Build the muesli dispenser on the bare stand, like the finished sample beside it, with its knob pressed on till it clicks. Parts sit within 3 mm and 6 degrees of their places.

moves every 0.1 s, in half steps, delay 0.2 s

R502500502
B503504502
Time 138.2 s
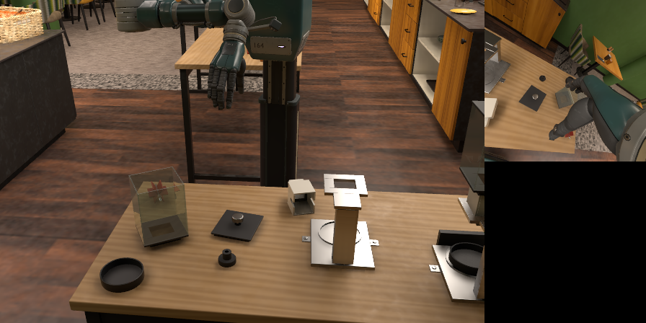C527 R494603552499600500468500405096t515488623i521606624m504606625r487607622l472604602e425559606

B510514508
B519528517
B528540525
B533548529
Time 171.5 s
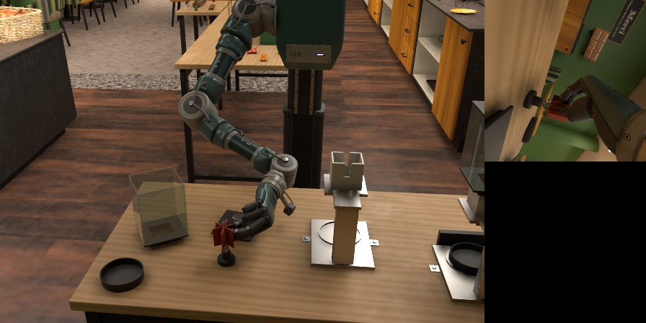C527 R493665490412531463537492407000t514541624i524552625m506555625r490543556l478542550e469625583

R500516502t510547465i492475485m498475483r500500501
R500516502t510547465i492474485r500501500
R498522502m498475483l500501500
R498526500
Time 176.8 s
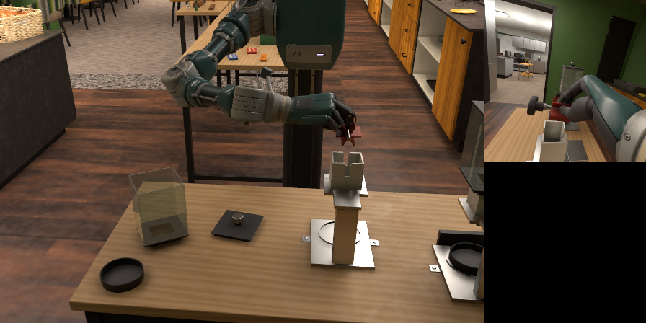C527 R557607506569566530572443460000t512541623i524552626m507555625r490543556l478542550e464600567

hold
hold
hold
R502502502504500502500
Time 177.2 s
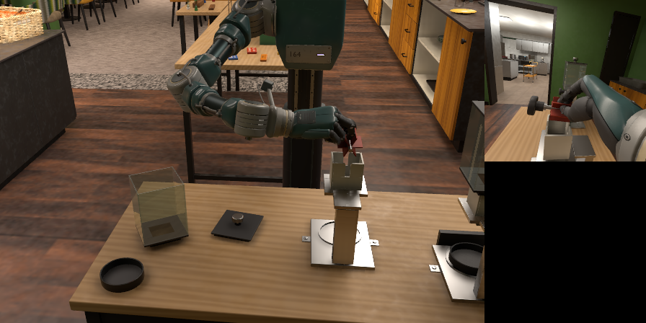C527 R557612507569565533572444460000t512541623i524552626m507555625r490543556l478542550e466602567

R502504502508500501500
R502506500510500501500
R502508500510500501500
R502508502
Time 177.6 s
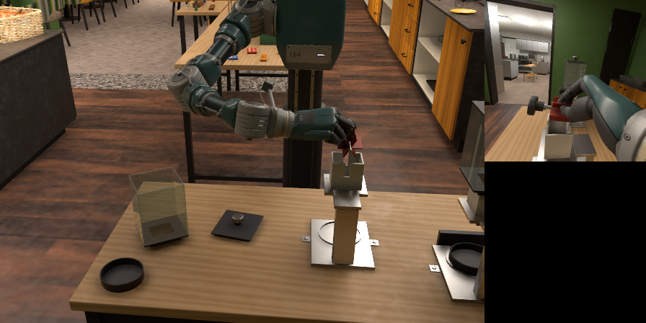C527 R557613507568564535573445459000t512541623i524552626m507555625r490543556l478542550e466602567

R504508504
R504510502
R502510502
R502510502
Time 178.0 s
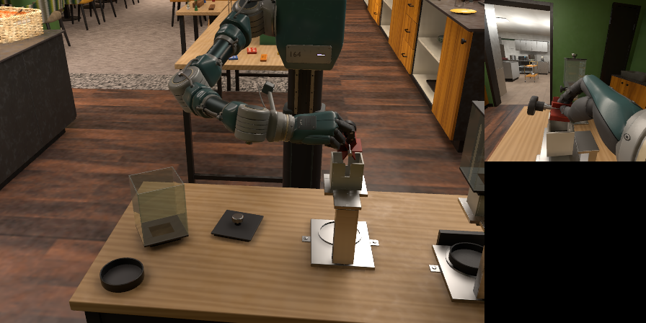C527 R557614507568563538573447456000t512541623i524552626m507555625r490543556l478542550e467603567

R502508502
R502506498
R502502496
R502500494
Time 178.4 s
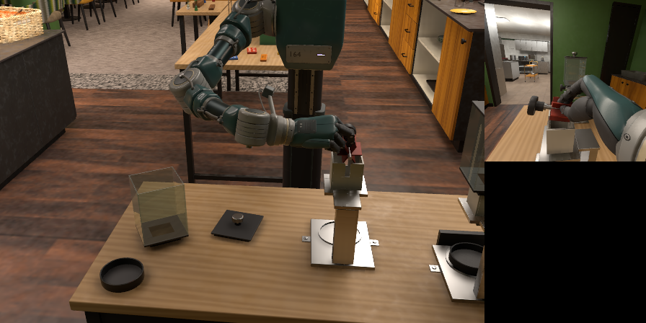C527 R557616507568563538573447456000t512541623i524552626m507555625r490543556l478542550e467604567

R502500494
hold
R502502500496500502500
R502502506492500503500
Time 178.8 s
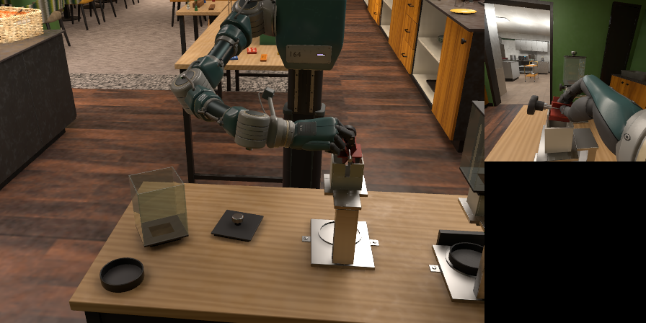C527 R557617506568563538573447457000t512541623i524552626m507555625r490543556l478542550e468604567

R503502508488500501500t503517493i499495498m498490495
R503504510486500501500
R503504510484500501500
R505504512484500503500
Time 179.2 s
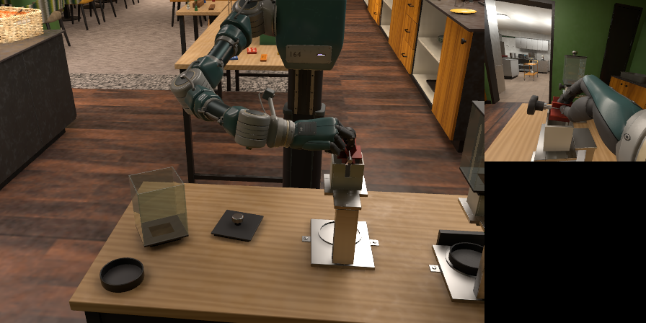C527 R557618506567565535574446459000t512541623i524552626m507555625r490543556l478542550e468604567

R505506512486500501500
R505510512490500501500e492502507
R503516508
R502516504
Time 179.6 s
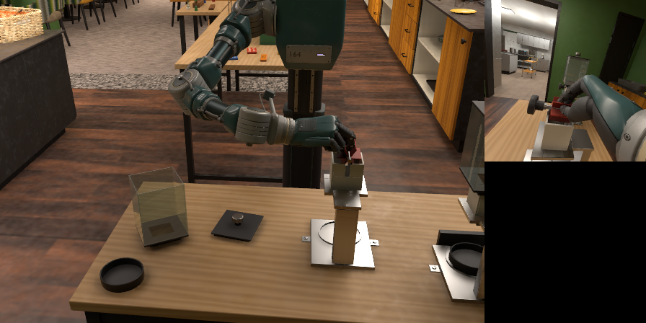C527 R558619507567569528574443465000t511542623i525552626m506555626r490543556l478542550e466605569

R504518504500500504500
R508514501503500516500
R512512501504500528500
R514508501503500536500
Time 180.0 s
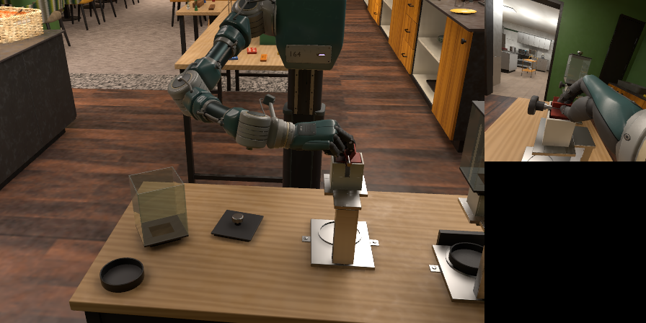C527 R558622508566570527575443466000t511542623i525552626m506555626r490543556l478542550e466606570

R514512503503500538500
R516512501503500538500
R516514501505500538500e518442469
R516512501505500538500
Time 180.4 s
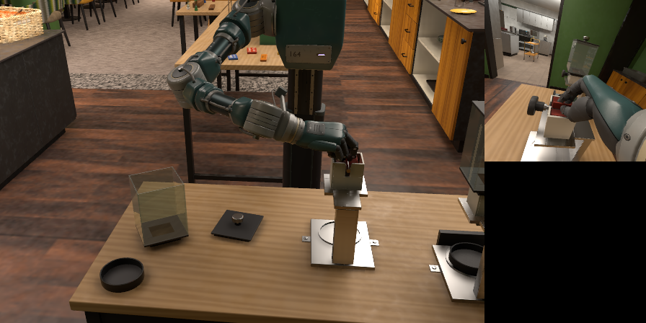C527 R559625508549582529585461465000t511542623i525552626m506555626r490543556l478542550e466598565

R514512501503500536500
R510508501502500524500
hold
Rt504516494i498493497
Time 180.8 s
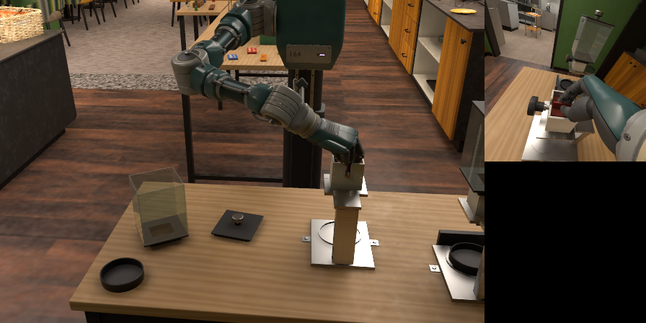C527 R560629508527591531592485464000t511542623i525553626m506555626r490543556l478542550e470587559

hold
hold
Rt502508497i499497499m500495498
Rt499500500i500500501m500499500
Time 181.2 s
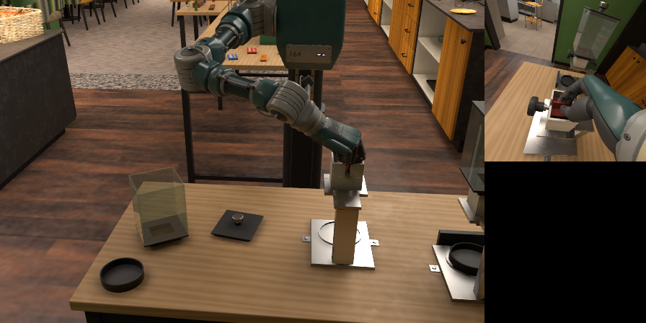C527 R560629508523592531592489464000t512542623i525553626m506555626r490543556l478542550e471585558

Rt500499500i500501500m500501500
Rt500498500i500501499m500501499
Rt500498500i500502499m500502499
R504502504t500498500i501507501m500503500
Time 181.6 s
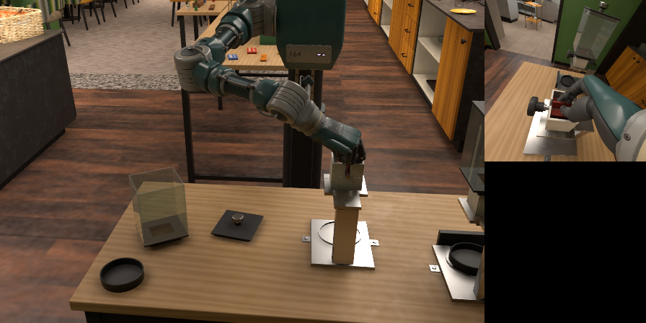C527 R560629508523592531592489464000t511541623i525554627m506557626r490543556l478542550e471585558

Rt502494500i501514500m500506500r500498504l501498503
Rt503492501i501514499m500507501l500499503
Rt504491501i500508499m500507501r500498507l501498506
Rt503491502i499501499m500507502l500499503
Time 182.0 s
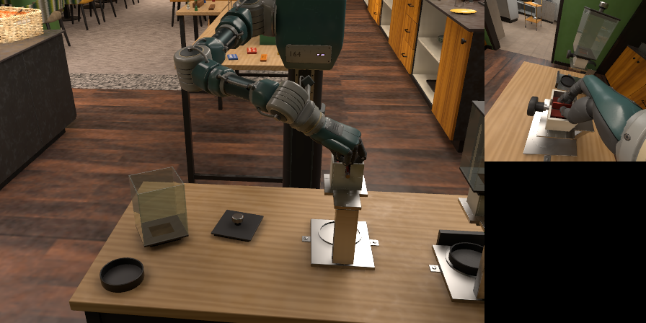C527 R560629508523592531592489463004t512539623i525558628m506558624r490542557l478541551e471585558

Rt502491502i499498499m500508502r500500504
Rt501493502i499498499m500506502r500500503l500500504
R504498502498500498500t500503500i499496499m500501501l501500503
R504492502495500492500t500510497i499494499m500498500r500500498l501500500
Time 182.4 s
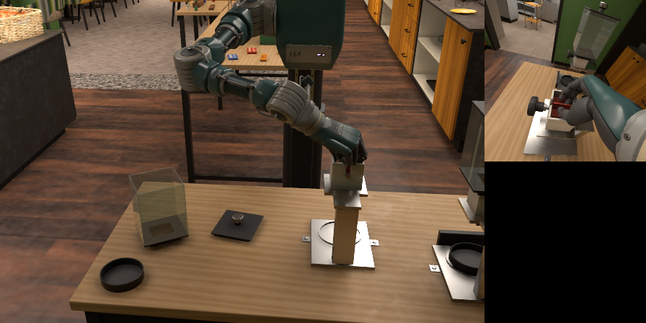C527 R560629508523592531592489463011t516535623i524563625m506558624r490540563l478539556e471585558

R504488504493500484500t500515495i499492498m500496498l501500497
R502486504490502477500t499495501i501502501m501504501r500500501l500500501
R500488502486504471500t499491503m501505502l500500502
R502490504486504469500t498490503m500505502
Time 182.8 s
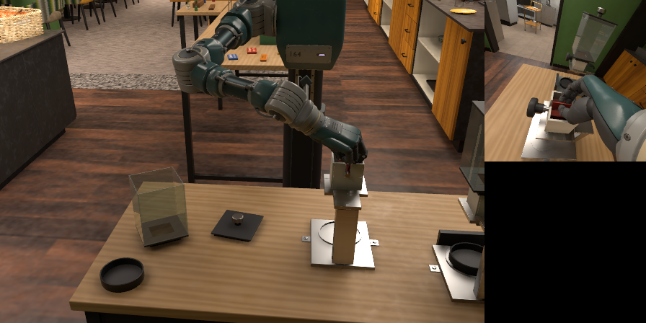C527 R561628508528592529592484464001t516541622i523557624m506557624r490540563l479539557e470587559

R502496504486504469500t499496501m500501501l500500501
R504498504486504469500t500500499m500499500e488550529
R504500504486504469500t500501499
R504500504486502471500t500501500
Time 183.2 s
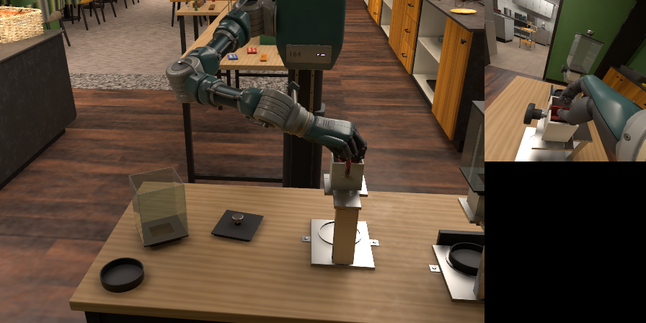C527 R562626508544587521586465464015t515532625i524561625m506562626r490540566l479539559e465596565

R504502504488502471500
R504500502488502473500
R504502502490504479500
R504502502495502488500
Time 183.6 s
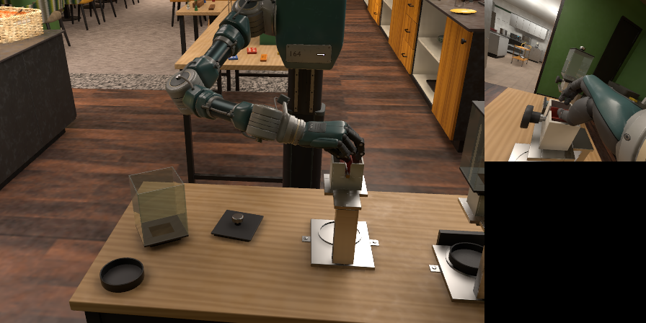C527 R563625508564576511575442468014t515532624i524561625m507561626r490540566l479539559e464607571

hold
hold
hold
hold
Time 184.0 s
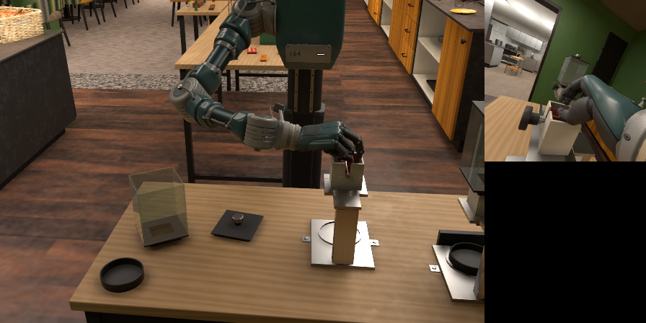C527 R563625508571570507568433469013t515533624i524561625m507561626r490540566l479539559e465613575

R502496502
R498484504
R490464505
R482442505e474468496
R478436506
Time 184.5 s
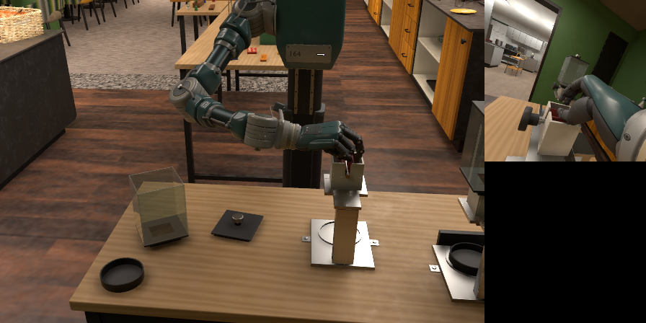C527 R563624508571570507568433469013t515533624i524561625m507561626r490540566l479539559e465612574

R484448503
R492470503
R500486502
hold
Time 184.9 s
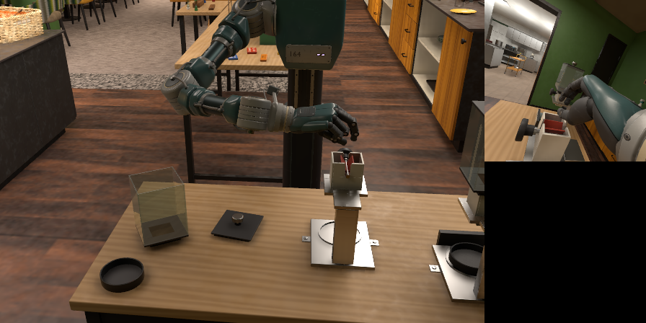C527 R559613508571570507568433469013t515533624i524561625m507561626r490540566l479539559e460606574

hold
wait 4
R504502504
hold
hold
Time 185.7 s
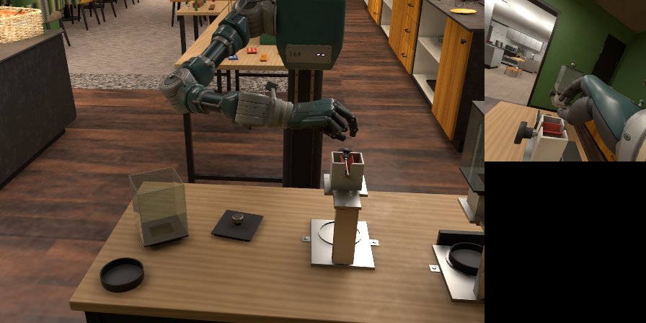C527 R559612508571570507568433469013t515533624i524561625m507561626r490540566l479539559e460606574

R502498502
hold
R494500502t500496500i500503500m500504500
R482502505
R459504509498504502500
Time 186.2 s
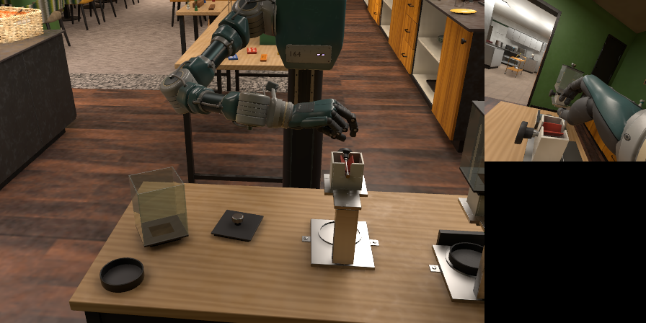C527 R559612509571570507568433469013t515533624i524561625m507561626r490540566l479539559e460606574

R431504515498508504500t500499500
R409506518497514508500e434484555
R397508523497518512500e426474565
R395508523497520514500e427470573
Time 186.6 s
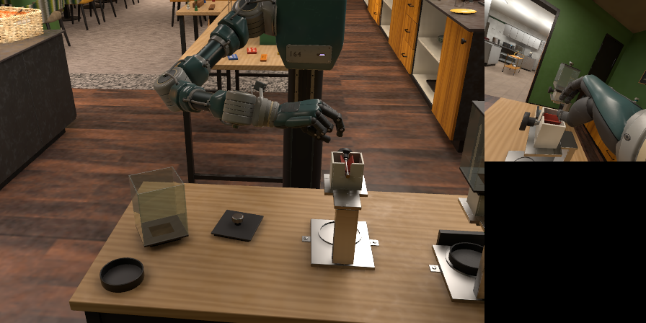C527 R548613510570571504568434467020t515529624i524564625m507565626r490540566l479539559e454606579

R395508521499522514500e435470575
R395510522499524516500e439466577
R393510520499526516500e444462580
R395510521501528518500
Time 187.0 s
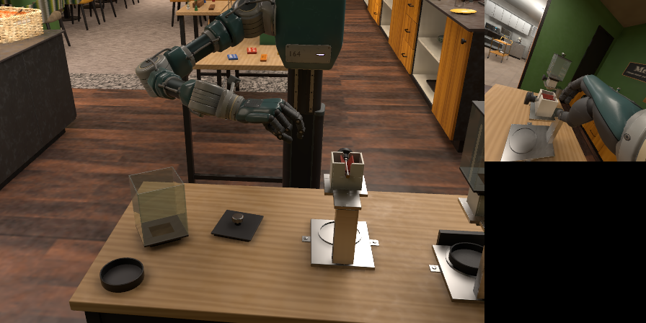C527 R527614514563577493568440458020t515529624i524564625m507565626r490540566l479539559e440600593

R395510519501528518500
R397510517501528518500
R395512515501528518500
R395512515503530518500
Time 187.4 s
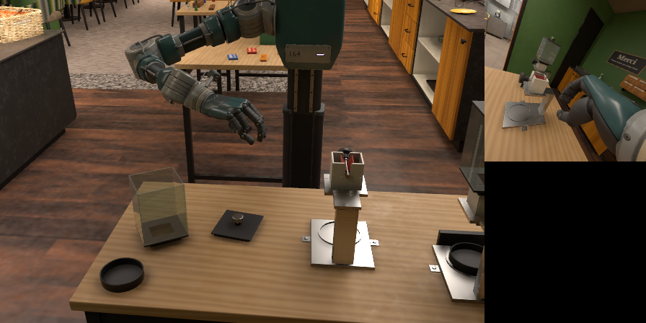C527 R507617517553583483566447447020t515529624i524564625m507565626r490540566l479539559e430592609

R397514519505530518500
R397516519505528518500
R397520521507528518500
R397520521507528518500
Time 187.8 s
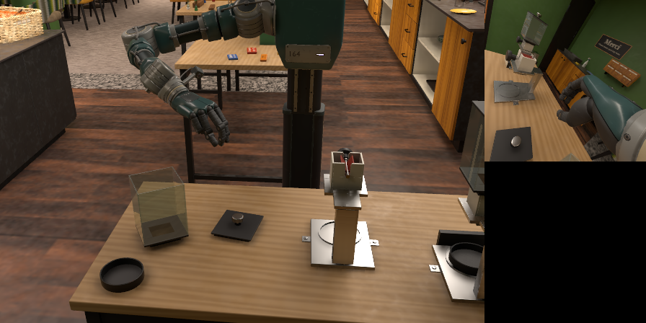C527 R482620521536590475558457431020t515529624i524564625m507565626r490540566l479539559e425584623

R400522525507526516500
R400524527507524514500
R400528527507522514500
R410536524507520512500
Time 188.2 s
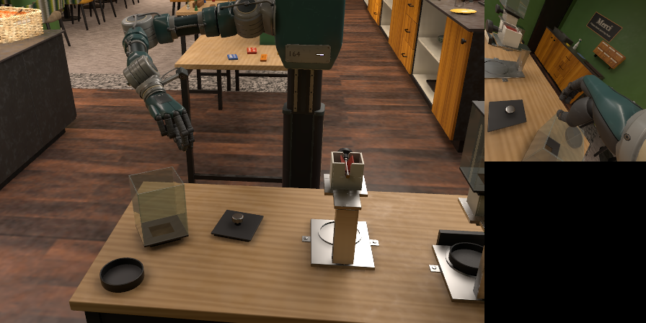C527 R461624525522594474548466419020t515529624i524564625m507565626r490540566l479539559e423578634

R421550522507518510500
R447552516505512508500
R475544510
R496528504500502502500
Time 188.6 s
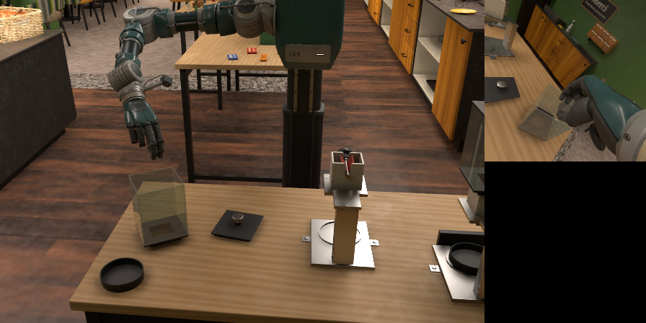C527 R442633530512596476539473412020t515529624i524564625m507565626r490540566l479539559e423574640

R504514502
hold
hold
hold
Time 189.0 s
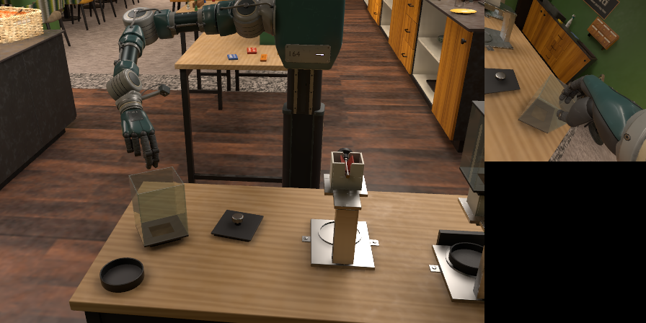C527 R440638530510597476538474411020t515529624i524564625m507565626r490540566l479539559e423575640

hold
hold
R504496500
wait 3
R504502502
R504506500
R504510500
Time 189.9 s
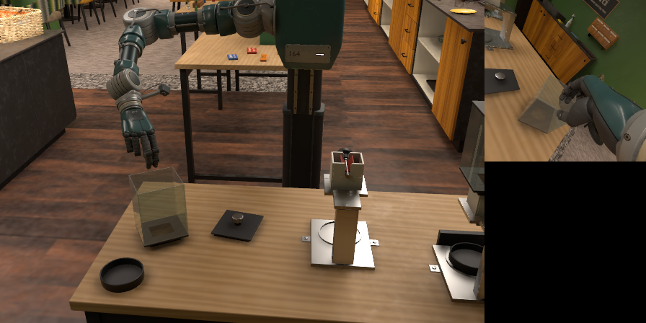C527 R440638530510597476538474411020t515529624i524564625m507565626r490540566l479539559e423575640

R504510500500498502500
R504514502
R504520502
R504528502
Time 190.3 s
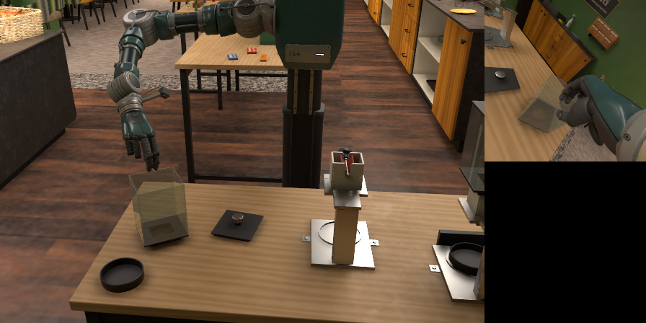C527 R440640530510597476539474412020t515529624i524564625m507565626r490540566l479539559e423575639

R502530502e499504490
R502528502
R502522500
R504516502
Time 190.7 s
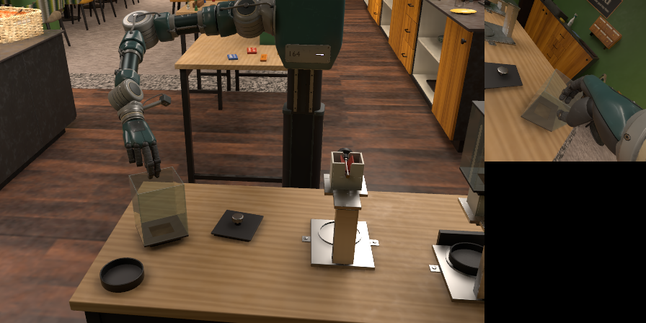C527 R440646530510597476539475412020t515529624i524564625m507565626r490540566l479539559e423577638

hold
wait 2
Rt500506500i500495500m500494500
hold
Rt500506500i500495500m500494500
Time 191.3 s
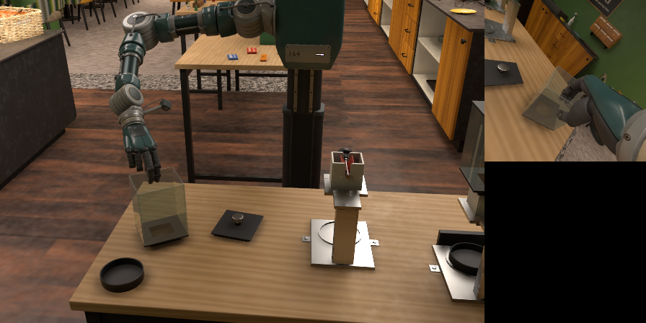C527 R440649530510597476539474412020t515529624i524564625m507565626r490540566l479539559e423578637

Rt500505500i500495500m500494500
Rt500505500i500495500m500494500
Rt500505500i499494500m500494500
Rt500505500i499494500m500495499
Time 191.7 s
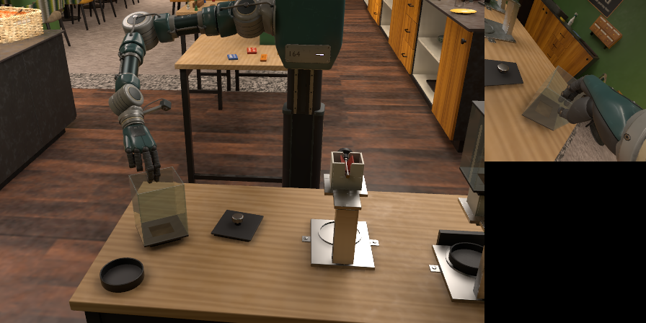C527 R440649530510597476539474412006t515536625i524558626m507557626r490540566l479539559e423578637

R504498502t501510496i499495498m499494497
Rt504531484i496486492m498485490r500500498l500500498
Rt508546469i494478487m497477484r500500497
Rt509548464i494475485m497475482l501500497
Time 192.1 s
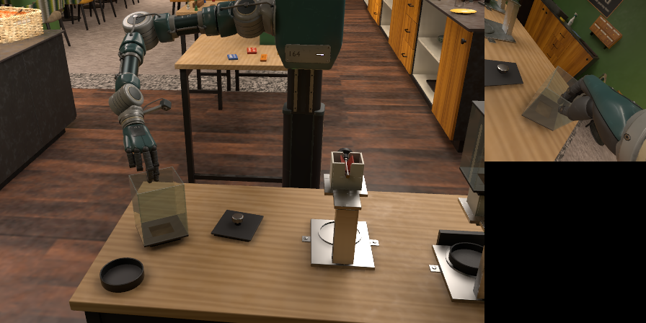C527 R440648530510597476539474412000t515539625i524553626m507553626r490540566l479539559e423578637

Rt509547466i494474485m497474482r500500497
R504492500r500500497l501501498
R504482500t508546466l500500498
R504460500r500500497l500500498
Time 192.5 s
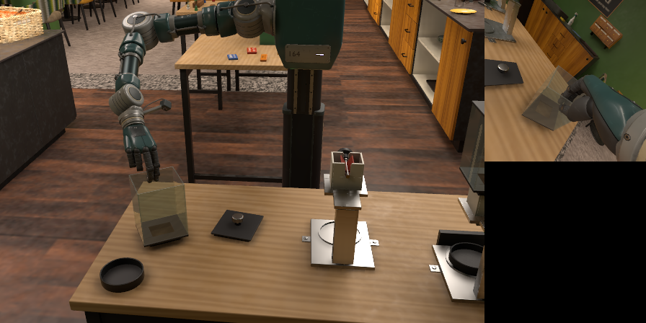C527 R440649530510597476539475412000t515542623i524553625m507553625r490540562l479539556e423578637

R502434502
R502424502m497473481r500501497l500501498
R502434502
R504458500
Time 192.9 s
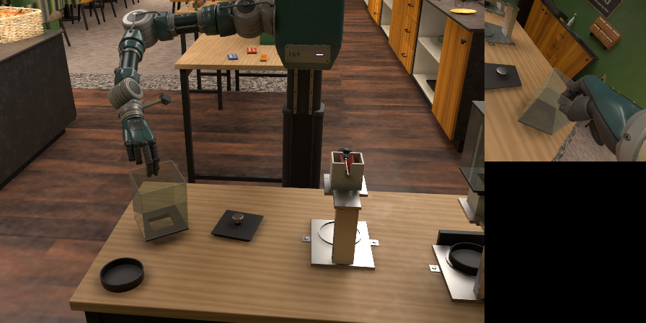C527 R440642530510597477539475411000t515542623i524553625m507554626r491540559l479540554e423575638

Rt508545467r499501499l500501498
hold
R504496502
Rm497472480r500501499
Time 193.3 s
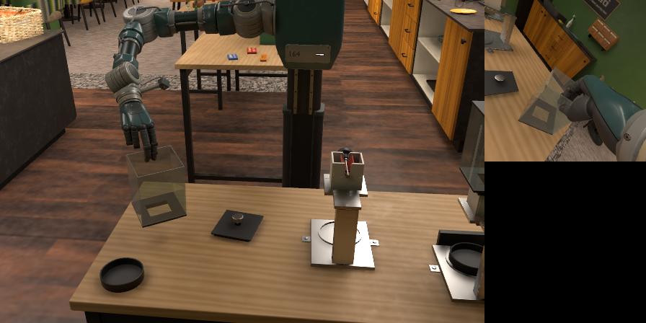C527 R440633530509597477539475411000t515542623i524553625m506554626r490541557l479541552e423573640

hold
hold
R518490499
R536482495
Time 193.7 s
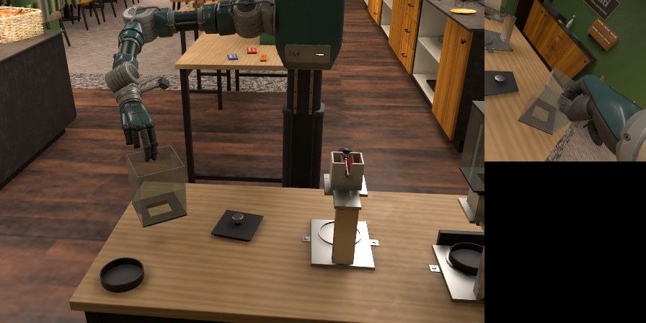C527 R440633530510597477539475411000t515542623i524553625m506554626r490542556l478541551e423573640

R566468491
R587456488
R605448486498500498500
R611446484
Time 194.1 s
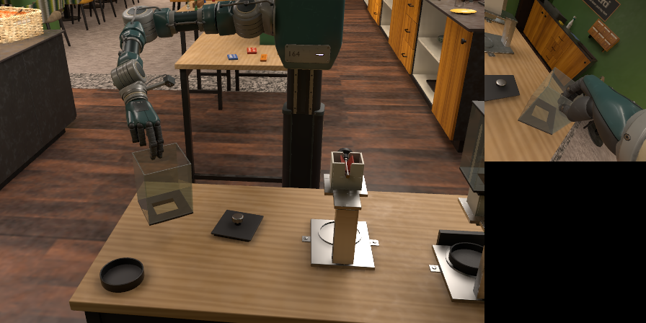C527 R446631529509597477539475411000t515542623i524553625m507553626r490543556l478541551e423573640

R613446486
R611446486
R611444488496506500500
R612444490494510498500
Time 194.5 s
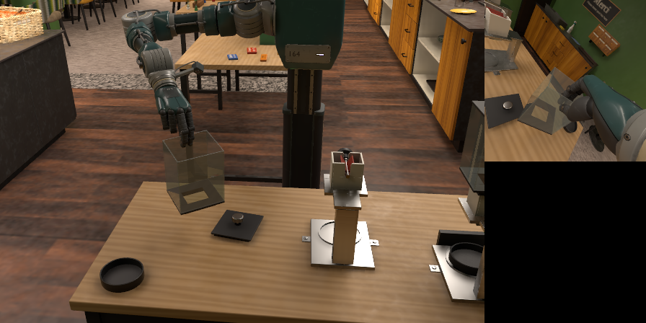C527 R464622526510597476539474412000t515542623i524553625m507554626r490543556l478541551e423576634

R612440492490514499500
R610440494490516499500e518520417
R608436496488518501500
R606434500488520501500
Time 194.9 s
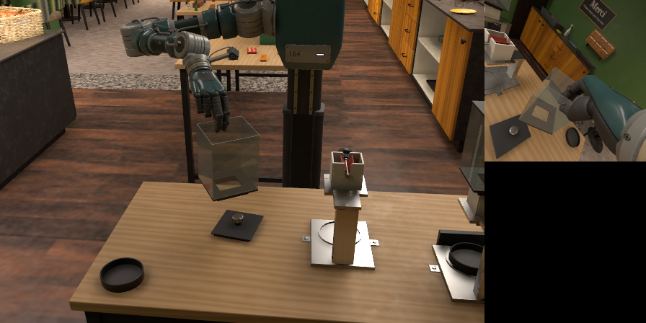C527 R488610523508596473534472410000t515542623i524553625m507554626r490543556l478541551e424581621

R606432502488520501500
R605430505488520503500
R605430507488520503500
R605432511488522503500e601470363
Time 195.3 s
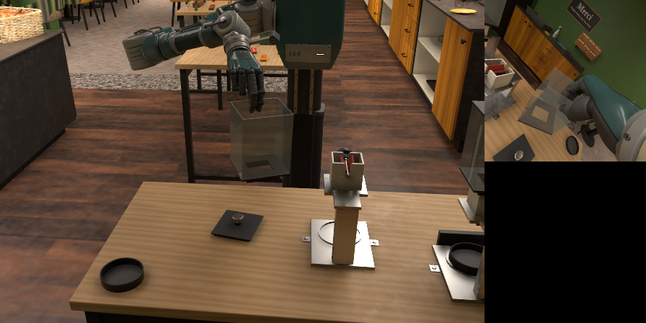C527 R509598522503593465522465409000t515542623i524553625m507554626r490543556l478541551e432584598

R607436512488522505500e613452370
R609442514488520505500t508545468m497472479e628440385
R615450516488520505500
R620462520488518505500
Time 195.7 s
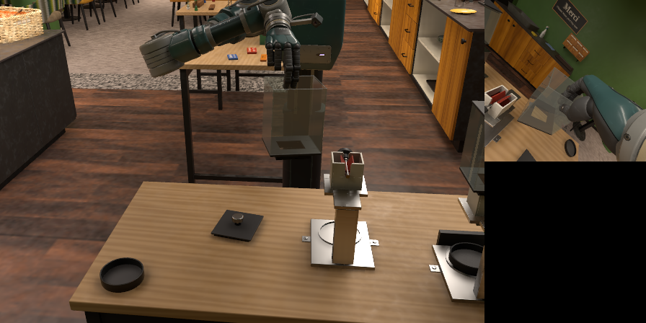C527 R529584523495590457510458410000t515542623i524553625m507554626r490543556l478541551e452579570

R624480521490516507500e633352450
R622498521490516507500e629316479
R608520520490516507500e630348497
R594542519494512504500e626420501
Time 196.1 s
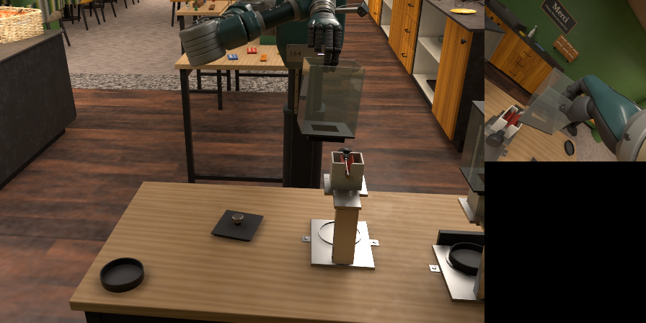C527 R549577525488587452501452412000t515542623i524553625m506553626r490543556l478541551e480563553

R559548510e585456506
R522540504498502500500e541472507
R500522504e510486505
Rt509544469m497471478e500494502
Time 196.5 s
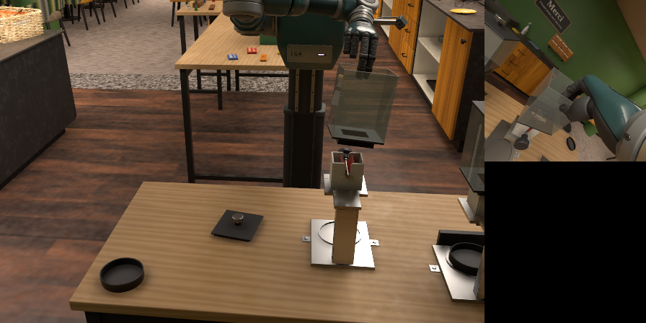C527 R570583528479584450494447415000t514542623i524553625m506554626r490543556l478541551e503541553

hold
hold
hold
hold
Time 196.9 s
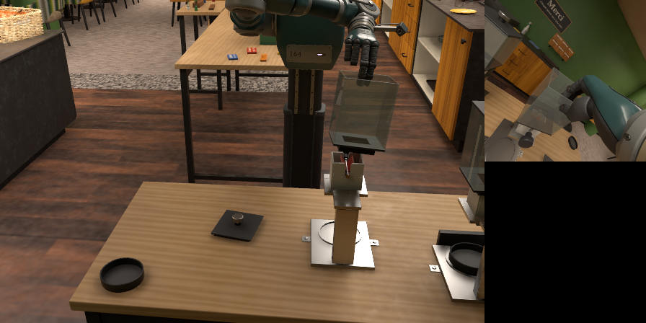C527 R570586528480584449494447415000t515542623i524553625m506554626r490543556l478541551e505539553

hold
R498498504
hold
hold
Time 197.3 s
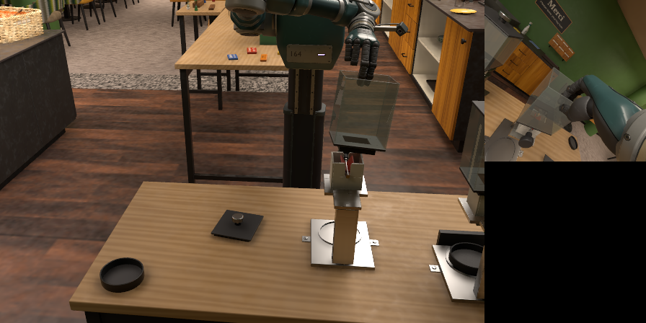C527 R570586528480584450494447415000t515542623i524553625m506554626r490543556l478541551e505539553

hold
R498502500496504502500
R496504498494506502500
R496506498494506502500
